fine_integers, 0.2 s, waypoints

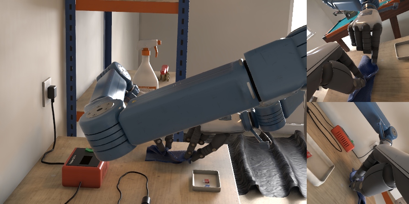R 591 67 38, 55 19 -81, 47 73 49, 0, tips 20 51 178, 25 74 179, 9 64 89, -14 61 79, -31 59 72. L 674 101 54, -14 -14 -98, 28 95 -17, 0, tips 21 -53 178, 23 -75 179, 9 -64 89, -14 -61 79, -31 -60 72. Camera -475 1171 589, 73 -64 -24, -66 -75 3
59092,6747,3771,8579,24632,5240,0,2033,5124,17793,2452,7381,17858,925,6371,8924,-1437,6111,7944,-3103,5904,7242,67364,10092,5421,-4389,-29819,2350,0,2143,-5279,17785,2342,-7454,17880,890,-6389,8901,-1404,-6103,7950,-3129,-5959,7202

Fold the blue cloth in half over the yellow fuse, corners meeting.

59203,6675,3773,8577,24629,5261,0,2279,7321,17109,2677,5646,17223,918,6315,8954,-1498,6185,7933,-3031,5883,7312,67775,9383,5501,-4369,-29890,2158,81,2243,-7435,17092,2656,-5602,17223,891,-6400,8903,-1422,-6139,7932,-3036,-5862,7259
